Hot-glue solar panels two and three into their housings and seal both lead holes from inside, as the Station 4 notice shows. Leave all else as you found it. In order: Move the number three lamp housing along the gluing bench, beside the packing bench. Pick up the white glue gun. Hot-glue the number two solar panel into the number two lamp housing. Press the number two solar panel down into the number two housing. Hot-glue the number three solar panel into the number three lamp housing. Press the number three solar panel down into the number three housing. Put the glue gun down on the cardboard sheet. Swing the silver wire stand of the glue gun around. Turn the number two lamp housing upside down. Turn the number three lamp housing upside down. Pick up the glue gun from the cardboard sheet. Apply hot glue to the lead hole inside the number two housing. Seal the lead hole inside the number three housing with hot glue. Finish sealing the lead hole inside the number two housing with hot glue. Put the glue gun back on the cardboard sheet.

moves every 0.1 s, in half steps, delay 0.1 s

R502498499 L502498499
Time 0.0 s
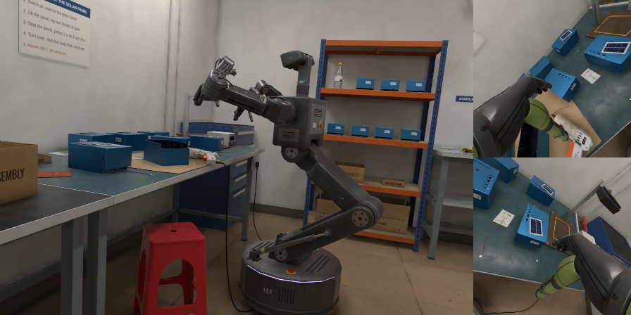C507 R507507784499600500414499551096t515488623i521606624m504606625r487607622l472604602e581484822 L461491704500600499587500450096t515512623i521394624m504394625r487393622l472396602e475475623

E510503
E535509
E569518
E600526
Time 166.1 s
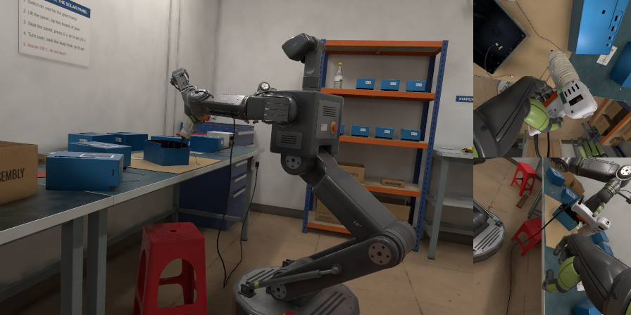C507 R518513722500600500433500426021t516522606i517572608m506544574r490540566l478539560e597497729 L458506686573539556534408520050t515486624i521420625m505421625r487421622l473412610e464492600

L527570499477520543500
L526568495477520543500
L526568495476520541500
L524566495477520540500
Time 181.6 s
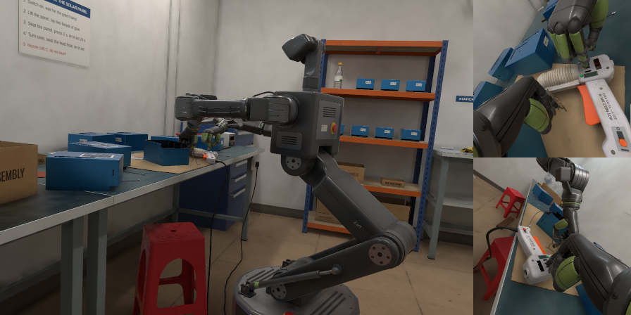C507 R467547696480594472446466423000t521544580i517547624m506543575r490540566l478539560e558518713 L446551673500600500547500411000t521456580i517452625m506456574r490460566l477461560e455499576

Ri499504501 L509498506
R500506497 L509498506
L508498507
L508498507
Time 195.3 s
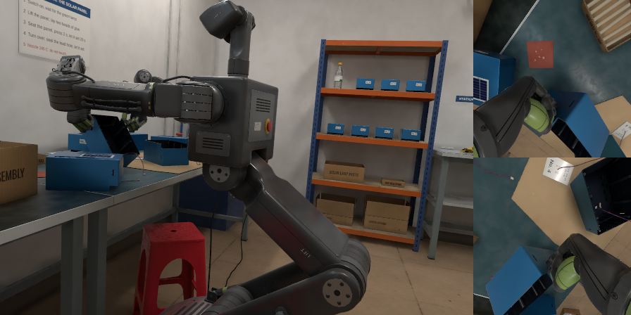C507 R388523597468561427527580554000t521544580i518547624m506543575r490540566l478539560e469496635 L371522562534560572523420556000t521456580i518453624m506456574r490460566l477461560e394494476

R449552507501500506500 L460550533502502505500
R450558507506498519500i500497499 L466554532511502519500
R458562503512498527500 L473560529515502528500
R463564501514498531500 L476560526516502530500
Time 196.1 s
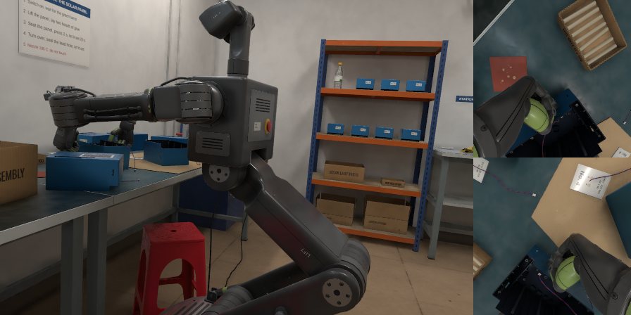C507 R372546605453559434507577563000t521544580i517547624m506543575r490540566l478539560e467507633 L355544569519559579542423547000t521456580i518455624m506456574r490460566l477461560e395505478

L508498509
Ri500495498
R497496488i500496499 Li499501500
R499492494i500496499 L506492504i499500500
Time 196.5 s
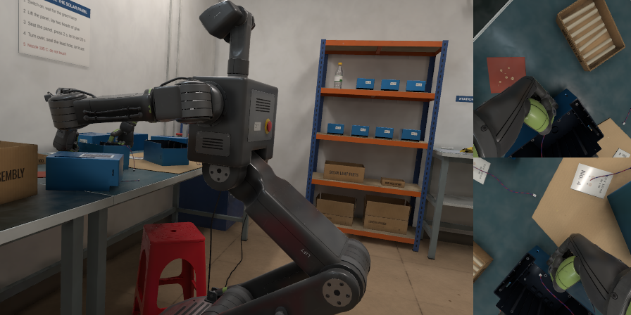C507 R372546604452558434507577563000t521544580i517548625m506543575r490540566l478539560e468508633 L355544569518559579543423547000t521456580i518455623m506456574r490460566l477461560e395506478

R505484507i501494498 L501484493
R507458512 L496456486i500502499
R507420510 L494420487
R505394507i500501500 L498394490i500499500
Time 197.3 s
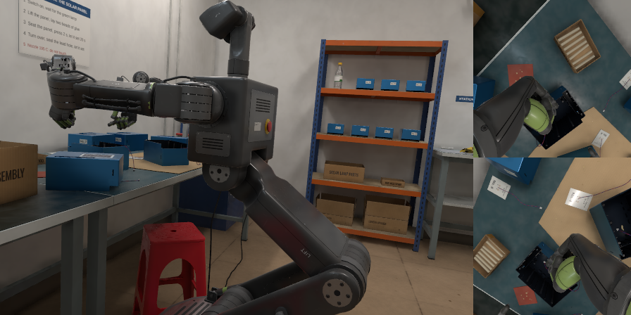C507 R373518608452558434506577563000t521544580i518546624m506543575r490540566l478539560e467495634 L354517566519558579544423546000t521456580i517453624m506456574r490460566l477461560e395493477

R501478502i499502501 L498478496
hold
Li500501500
Li500502500
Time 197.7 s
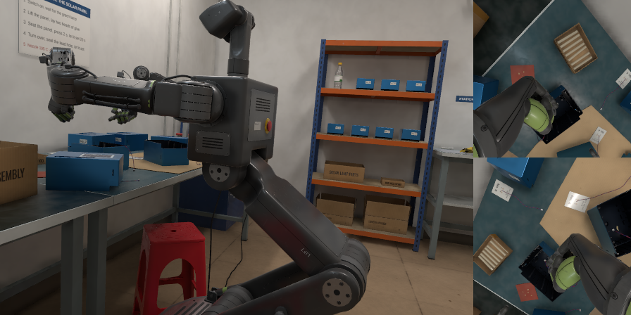C507 R373514609453558434506577563000t521544580i517547624m506543575r490540566l478539560e467492634 L353513565519558579544423546000t521456580i517453624m506456574r490460566l477461560e395490478

Li500501500 B500499503
Li500499500 B499498512
B497496526
B495493539
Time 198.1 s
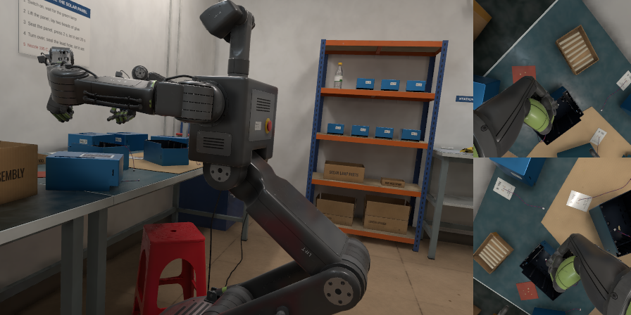C507 R372515606454558432505578563000t521544580i517547624m506543575r490540566l478539560e466492633 L353513562517558580543423547000t521456580i518454624m506456574r490460566l477461560e396490477

B494491551
Li500498501 B493489560
B492488568
B492487573
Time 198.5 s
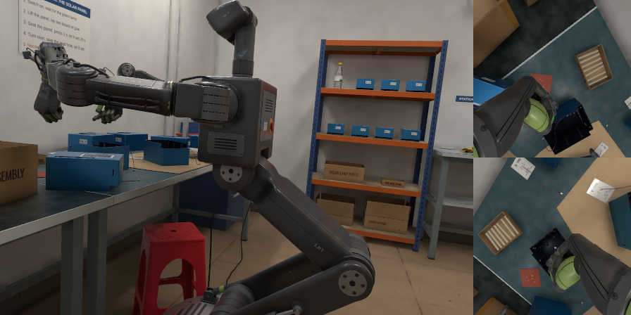C507 R364514587465558426495577563000t521544580i517547624m506543575r490540566l478539560e453492629 L352513540505558581535423553000t521456580i518454624m506456574r490460566l477461560e406490464

B492486576
B492486576
B492487574
B492488569
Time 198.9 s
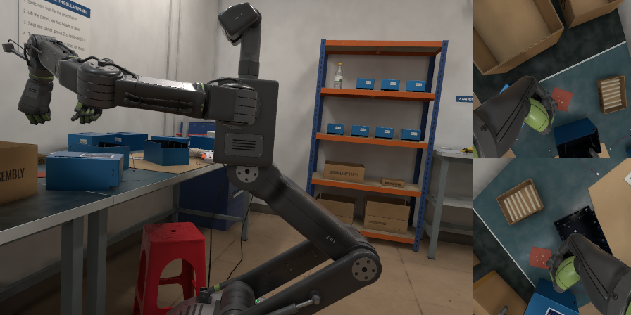C507 R357514557483558420481578560000t521544580i517547624m506543575r490540566l478539560e435492619 L356513509486558580522423560000t521456580i518452625m506456574r490460566l477461560e426490447

B493489562
B494491552
B495493541
B497495529
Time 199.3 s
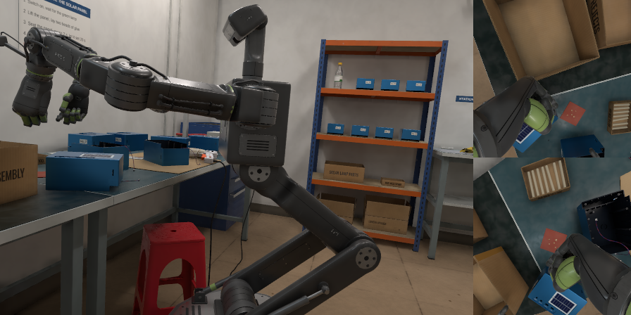C507 R357514534497558418470577556000t521544580i517547624m506543575r490540566l478539560e422492607 L364513487472558577511423562000t521456580i518452625m506456574r490460566l477461560e446490437

B498497516
hold
hold
hold
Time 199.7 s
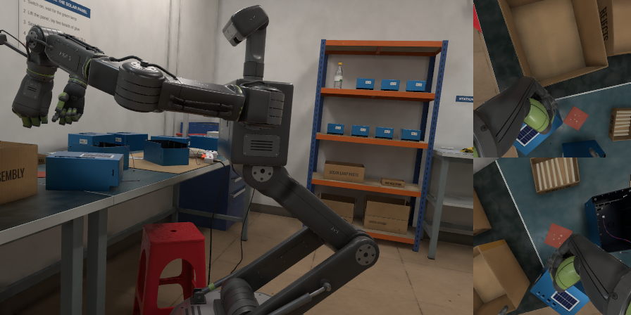C507 R358514529500558418468577555000t521544580i517547624m506543575r490540566l478539560e419492603 L367513482469558576509423563000t521456580i518452625m506456574r490460566l477461560e452490435

hold
R524500501499500504500 L525500499499500504500
R551504503498500508500 L551504501498500508500
R577510504497498514500 L582508501499498512500
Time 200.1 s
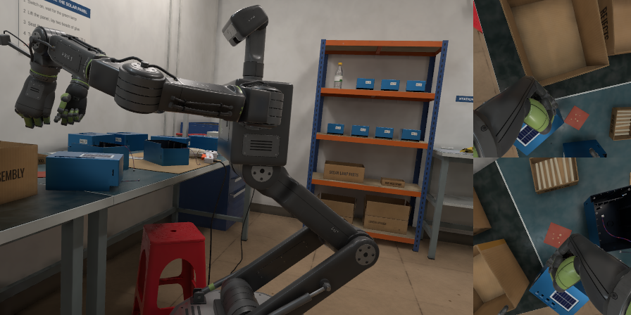C507 R361515529499557418467577554000t521544580i517547624m506543575r490540566l478539560e420493605 L370514482468558575510423563000t521456580i518452625m506456574r490460566l477461560e453491433

R595512504497498516500 L600510501499498516500
R611514505496496518500 L615514500496498518500
R620516505496496520500e535516567 L623514499496500520500e580516429
R618530505496496520500e535514558 L622526501498500518500e585516436
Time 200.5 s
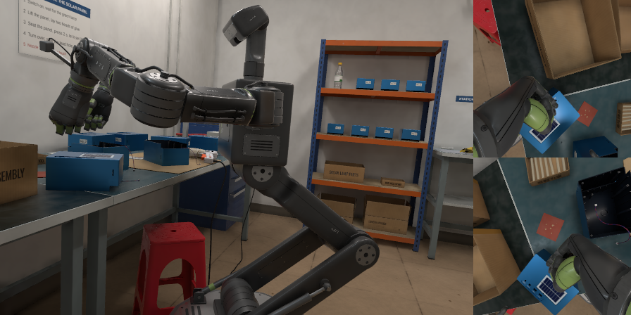C507 R381518530493555417456573552000t521544580i517547624m506543575r490540566l478539560e425498619 L391516481459555573518427566000t521456580i518452625m506456574r490460566l477461560e466496418

R608546501496496518500 L616540502499500516500
R575574495498496512500 L580570507498500512500
R537602491499498504500 L537602510
R511608488 L507610514
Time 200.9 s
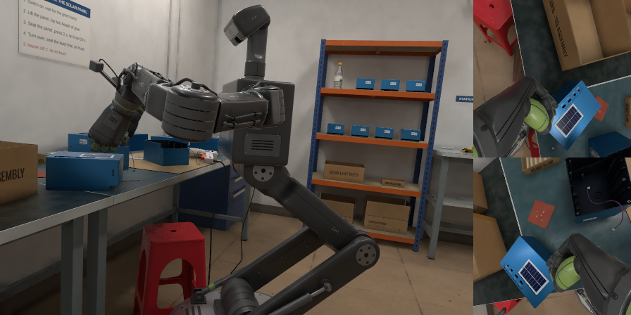C507 R400530529488552415447569550000t521544580i517547624m506543575r490540566l478539560e431503629 L411528482453552571525431568000t521456580i518452625m506456574r490460566l477461560e482502407

R505598485 L499602516
R505574485 L498578518e496536507
R507550485e498522489 L501554516e492522509
R504526489 L499528512
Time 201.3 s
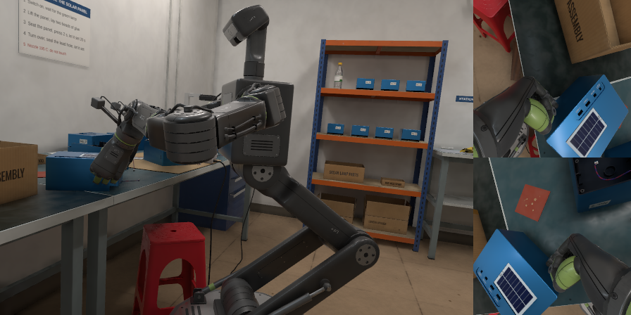C507 R401550526489552415448569549000t521544580i517547624m506543575r490540566l478539560e433514628 L410548485453552571525431567000t521456580i518452625m506456574r490460566l477461560e483512408

hold
L502500500
R502498500i500502501 Li499500500
hold
R502498498i500502501 L501498504
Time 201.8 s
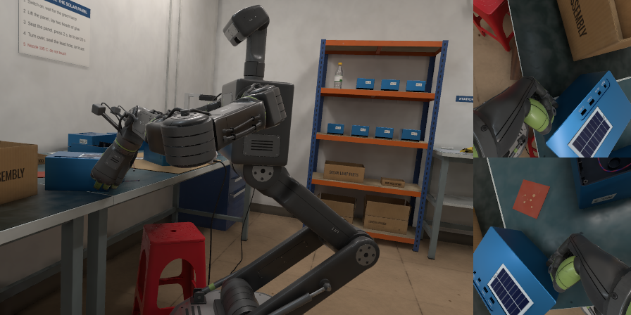C507 R401552525489552415448569550000t521544580i517547624m506543575r490540566l478539560e432515627 L410551486453552571525431568000t521456580i518452625m506456574r490460566l477461560e482513409

R503498495 L500498508
R504496491i499500500 L500498510
R504496489 L499498512
R504498489i500499500 L499498512
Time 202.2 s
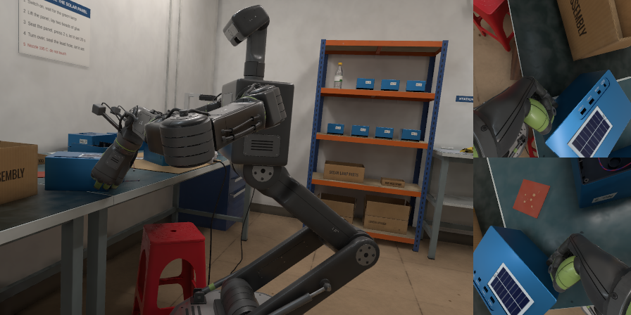C507 R401552525489552416448569550000t521544580i517549625m506543575r490540566l478539560e432515626 L410551487453553571525431568000t521456580i517452625m506456574r490460566l477461560e482514409

L499498512i500501500
R506484491i500497499 L499482512
R506462491 L499462512
R504438493 L499440512502502502500
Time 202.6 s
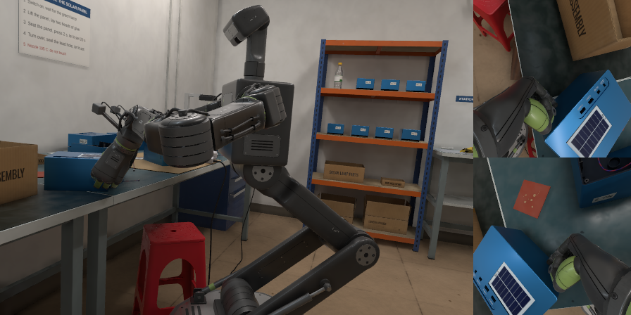C507 R401551524488553416448569550000t521544580i516552626m506543575r490540566l478539560e431515625 L410549487453553571524431568000t521456580i517450625m506456574r490460566l477461560e481513410

R504424493 L501424515i501504499
R506418493 L501418515
R506414493i501493498 L499416514i501505498
R504416493i501492498 L497416514i501506498
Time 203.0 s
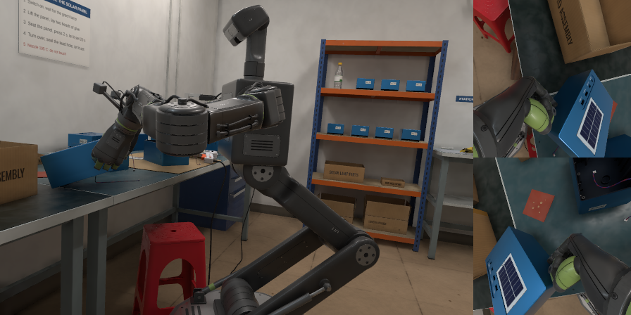C507 R401537524488553416448569551000t521544580i516554626m506543575r490540566l478539560e429509625 L410536488452552571525431568000t521456580i517449626m506456574r490460566l477461560e478508410

R504416493498498500500i501491497 L497416514502502498500
R500436492500498490500 L495436513504502489500i501506498
R496458491505498475500i502488496 L489462512507502475500
R492480490507498467500i502487496 L485482511509502467500i501507498
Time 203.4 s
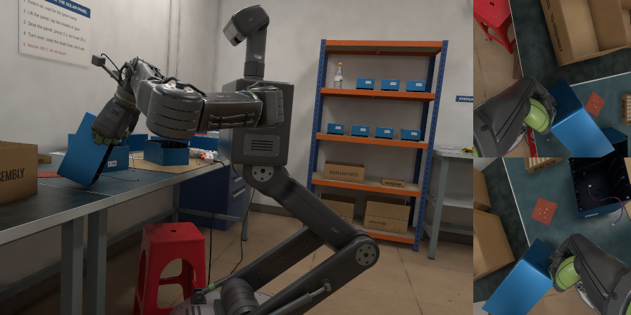C507 R401522525490554416451570551000t521544580i516553626m506543575r490540566l478539560e427502623 L409520488454553571522429567000t521456580i517447626m506456574r490460566l477461560e474501412

R492490490506498464500i502487495 L483492511509502465500i501509497
R492496490506498462500 L483496513509502465500
R492498490506498462500 L485498513510502463500i502512496
R484506488506498464500i501496498 L479506512509502465500i502513496
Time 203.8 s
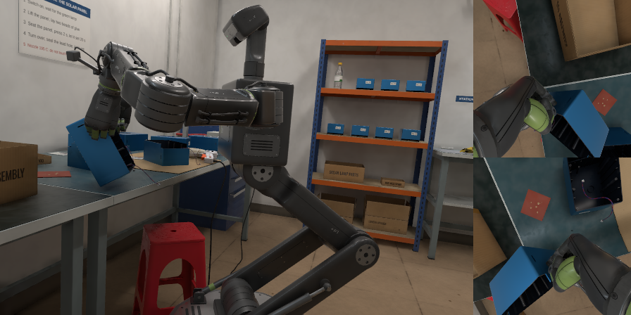C507 R398520525504559420470578556000t521544580i518545624m506543575r490540566l478539560e424499617 L406519488468559574503423563000t521456580i516445627m506456574r490460566l477461560e468498416

R476516487505498466500 L469516510511502468500i502514495
R463528482506498473500i500497499 L456530505509502475500i502514495
R454540478503498484500 L447542501505502485500i502515495
R452552476498498500500i501495498 L447550501502502500500i502514495
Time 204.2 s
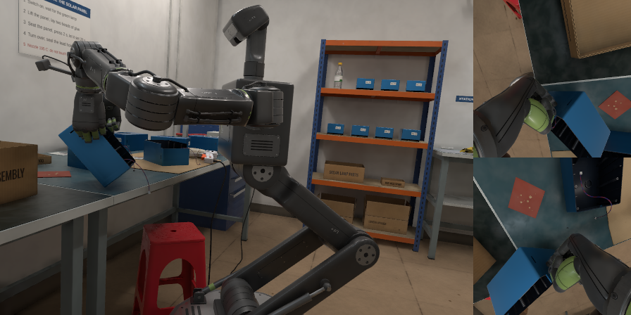C507 R393524525519560423489580560000t521543580i518545624m506543575r490540566l478539560e421499609 L400523487483561578484421559000t521456580i517448626m506456574r490460566l477461560e461499423

R456558476495498515500 L451554502499502516500i502513495
R462564476492498527500 L458558505496502528500i502510496
R468564477491498533500 L464562507495502534500i502510496
R476556480491498533500i500499499 L470554506495502534500
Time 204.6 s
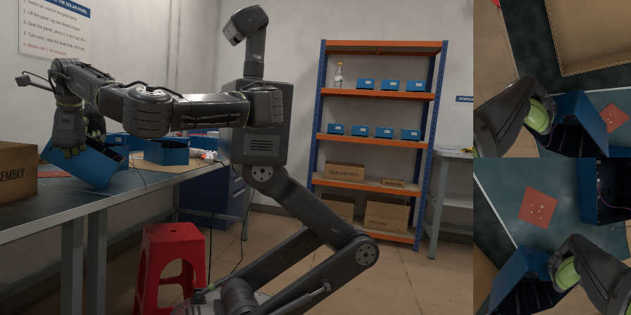C507 R381535523514560422483580558000t521544580i518544623m506543575r490540566l478539560e421505607 L389534484479561577490421560000t521456580i518456623m506456574r490460566l477461560e460504425

R485548485492498529500i500498499 L480544508494502529500
R493530486494498519500i500498499 L490526510495502522500
Ri500499500 Li501507497
hold
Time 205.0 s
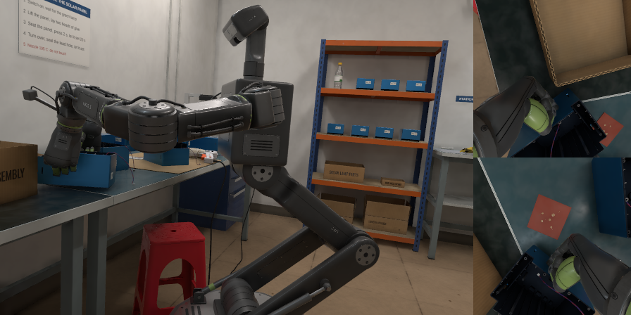C507 R376546522503559419468577555000t521544580i517548624m506543575r490540566l478539560e423511610 L384544483467559574505423564000t521457581i518457623m506456574r490460566l477461560e463510422

Ri500497499 Li501506497
Ri501494498 L499498512
L500498510i501505498
R502488502 L504490501i499501500
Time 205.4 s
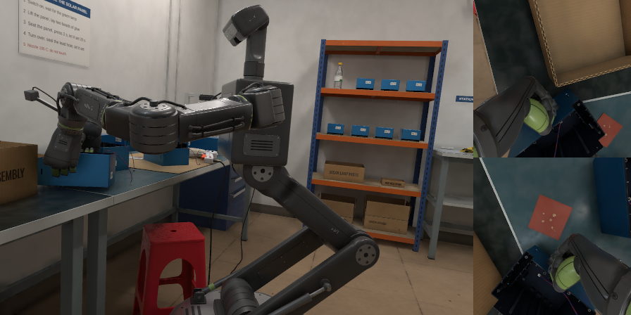C507 R376546521502559419467577555000t521544580i517549625m506543575r490540566l478539560e423511610 L384544483467559574506423564000t521457581i519457623m506456574r490460566l477461560e463510422

R499474512 L506476489i499503499
R499438514 L505440487
R499406512i499500500 L502406488i500501499
R501386516i500502501 L504384493i499497501
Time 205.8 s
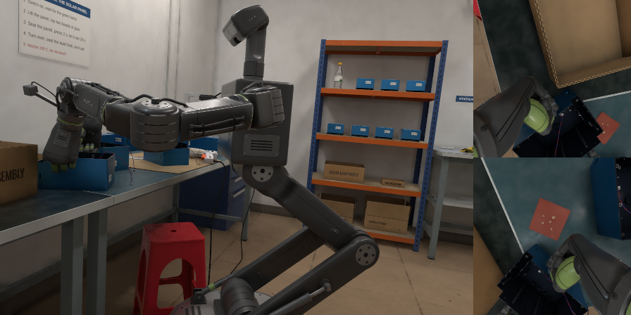C507 R375540523503558419467577554000t521544580i518545624m506543575r490540566l478539560e423509611 L384539481467558574507423563000t521457581i518458622m506456574r490460566l477461560e464508421

R502384527e496442507 L505384495494504501500e483438511
R512408558i500502501 L507406508482512500500i499496502e475436519
R524442591500500502500 L507436524471520502500i499496501e471444533
R530472611500502502500 L509468537465526501500e469456538
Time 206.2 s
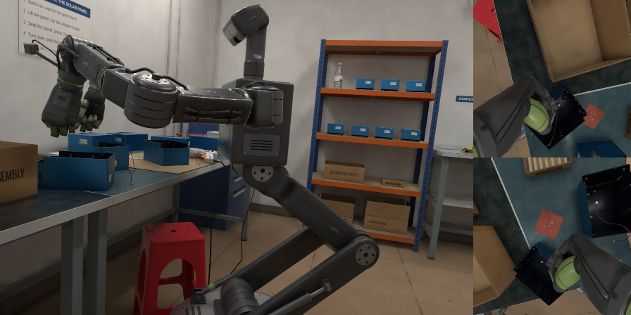C507 R376517530503558419467577554000t521544580i518547624m506543575r490540566l478539560e423498614 L385516480470562572510427567000t521456580i518455623m506456574r490460566l477461560e460495423

R534488618498502500500 L508484540461528502500
R537494616 L506492540461528502500
R536496610500502500500 L508494540463528502500i500498501
R529496586 L510494539463526502500
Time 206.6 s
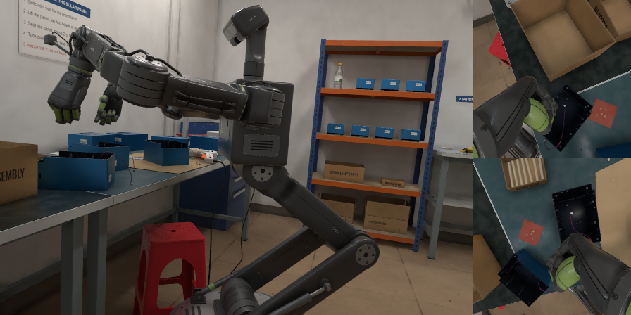C507 R383514554501557418467578554000t521544580i518548624m506543575r490540566l478539560e434498634 L387513488482580557525448581000t521456580i518454624m506456574r490460566l477461560e454487432

R520496559 L510494539463526502500e479456549
R512496531 L508496539463526502500e486448548
L508496539463526502500e489446551
L510496539463528502500e490446555
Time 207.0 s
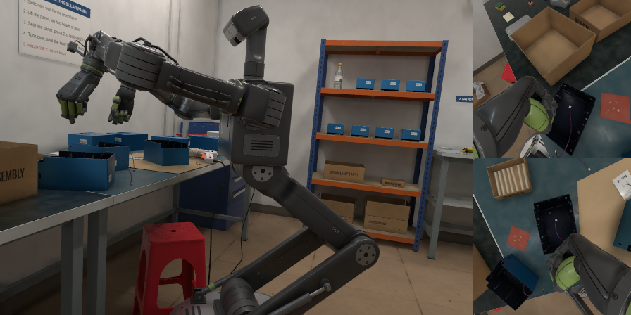C507 R387513569500557418467578554000t521544580i518548624m506543575r490540566l478539560e444498644 L389512496490593536542472586000t521456580i518453624m506456574r490460566l477461560e450478442

L510494539463526502500e490458555
L509496533469522502500e492474547
L507498524477516501500
L506498511487510501500
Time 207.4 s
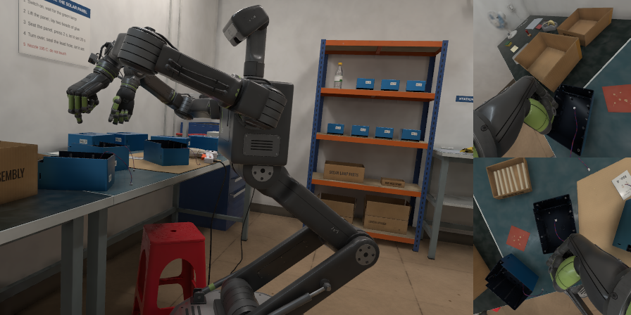C507 R387513569500557418467578554000t521544580i518548624m506543575r490540566l478539560e444498644 L391512503494599511559494581000t521456580i518452624m506456574r490460566l477461560e448469453

hold
hold
hold
hold
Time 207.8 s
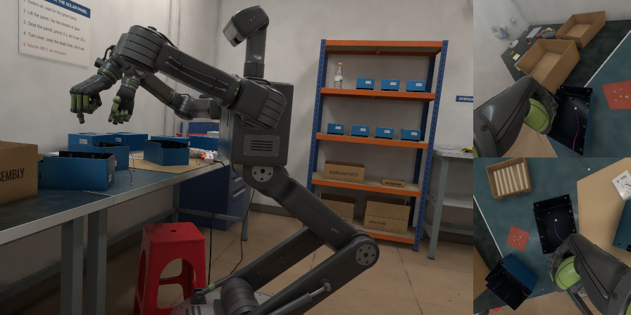C507 R387513569500557418467578554000t521544580i518548624m506543575r490540566l478539560e444498644 L391512505494600506562499578000t521456580i518452624m506456574r490460566l477461560e447468455

hold
hold
hold
R503498497
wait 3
Lt500500502i499497501
Lt499501516i498484504m500500510r500501504l500500501
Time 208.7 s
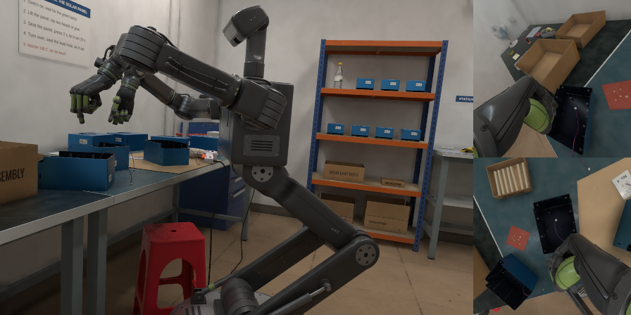C507 R387513568500557418467578554000t521544580i518548624m506543575r490540566l478539560e444498644 L391512505494600506562499578000t521456580i518452625m506456574r490460566l477461560e447468455

Lt497517536i500466504m499488532r500499523l501502512
Lt495544541i501456501m498459547r498475549l499492536
Lt495550528i503460498m498446539r498448551l495461547
Lt497541508i503475497m499454519r497436531l493439532
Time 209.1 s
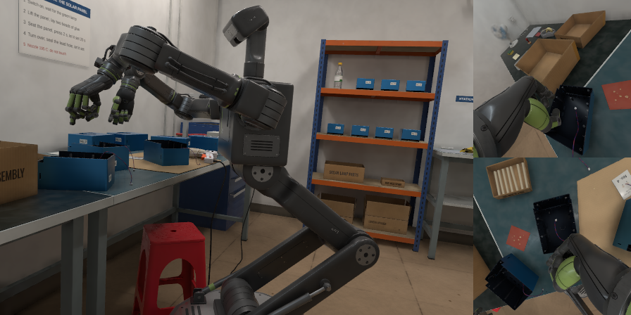C507 R387513568500557418467578554000t521544580i518548624m506543575r490540566l478539560e444498644 L391512505494600506562499578040t517481622i517418629m504435616r489452604l477461585e447468455

Lt499520498i503483496m500472503r500459508l496448509
Lt500509498m500487500r500479498l500472495
Lr500492499l501489495
Lm500497500 B499500498
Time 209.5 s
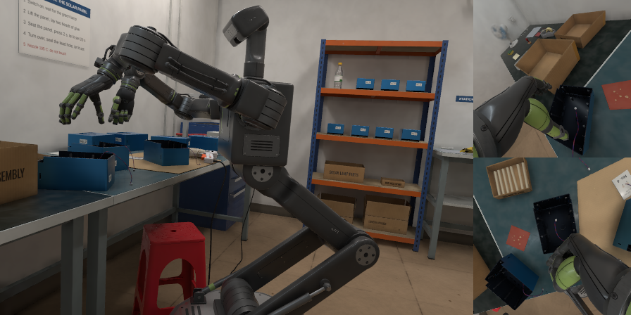C507 R387513568500557418467578554000t521544580i518548624m506543575r490540566l478539560e444498644 L391512505494600506562499578096t515512623i520395625m504395625r487397622l473403606e447468455

Lr500498500l499494497 B492497489
B480492473
B467488456
B457486442
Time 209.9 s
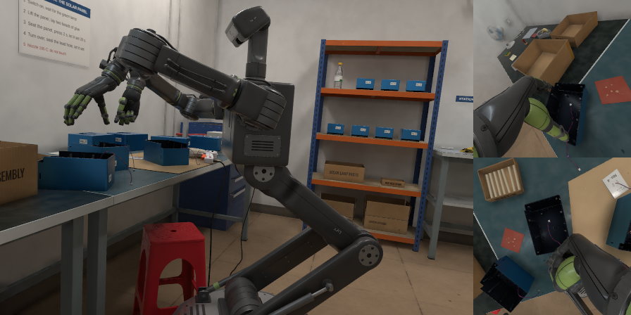C507 R391514574498558418470577555000t521544580i518548624m506543575r490540566l478539560e451498648 L392513510495600507565498576096t515513623i521395624m504394625r487393622l472396602e448468460

B451484435
B449483434
B453485439
B461488448
